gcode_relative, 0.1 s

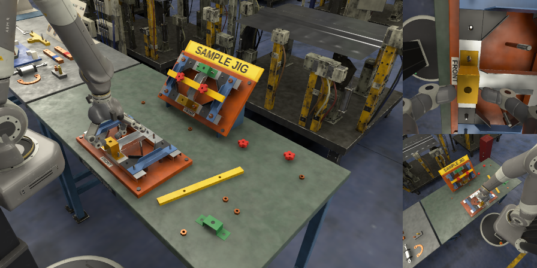R 377 -31 99, 1 0 -100, 96 -26 1, 36, tips 0 -32 158, 30 117 163, 0 27 160, -30 118 163. Base. Camera -243 -761 812, 69 40 -60, 50 -86 1

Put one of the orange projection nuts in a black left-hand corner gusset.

G91 G1 X0.0 Y0.0 Z0.0 A0.0 B0.0 C0.0 S46.9
M100 (thumb) 0.0 1.5 -0.8
M100 (ring) 0.0 1.1 -0.8
